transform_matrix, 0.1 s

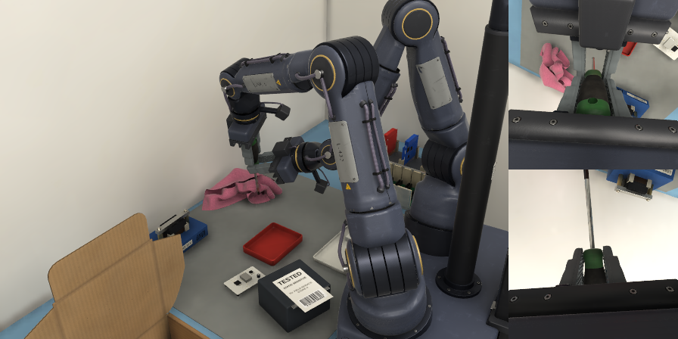R 478 -29 236, 93 7 -35, -17 95 -26, 26. L 480 -20 266, 9 -25 -96, -17 95 -26, 32. Base. Camera -202 952 939, 49 -70 -52, -83 -55 -5
right matrix: -0.314 -0.166 0.935 0.478 -0.298 0.952 0.069 -0.029 -0.902 -0.257 -0.348 0.236; gripper: 0.026
left matrix: -0.982 -0.169 0.087 0.480 -0.186 0.950 -0.249 -0.020 -0.040 -0.261 -0.964 0.266; gripper: 0.032
base: 0.000 0.000 0.000

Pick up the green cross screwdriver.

right matrix: -0.313 -0.166 0.935 0.478 -0.297 0.952 0.069 -0.029 -0.902 -0.256 -0.347 0.236; gripper: 0.050
left matrix: -0.982 -0.169 0.087 0.480 -0.186 0.950 -0.250 -0.020 -0.041 -0.261 -0.964 0.266; gripper: 0.000
